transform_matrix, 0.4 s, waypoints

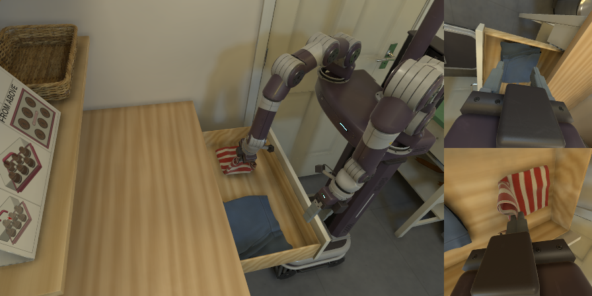R 428 -111 790, 0 -40 -92, -1 -92 40, 3. L 329 302 941, 31 3 -95, 95 9 31, 59. Base. Camera 804 700 1755, -22 -66 -72, -97 25 7
right matrix: 1.000 -0.010 0.004 0.428 -0.008 -0.915 -0.403 -0.111 0.007 0.403 -0.915 0.790; gripper: 0.003
left matrix: -0.093 0.947 0.307 0.329 0.996 0.089 0.028 0.302 -0.001 0.309 -0.951 0.941; gripper: 0.059
base: 0.000 0.000 0.000

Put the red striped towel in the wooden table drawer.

right matrix: 1.000 -0.018 -0.006 0.429 -0.018 -0.887 -0.461 -0.056 0.003 0.461 -0.888 0.733
left matrix: -0.093 0.947 0.308 0.329 0.996 0.089 0.028 0.301 -0.001 0.309 -0.951 0.941
